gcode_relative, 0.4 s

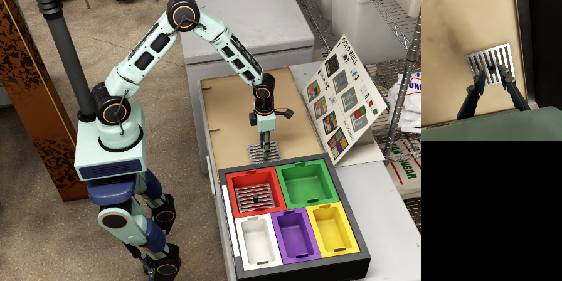R 517 4 56, 0 -1 -100, 0 -100 1, 36. Base. Camera 289 -1151 1316, 2 70 -72, 99 -12 -9

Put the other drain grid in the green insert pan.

G91 G1 X-0.6 Y-0.2 Z-17.0
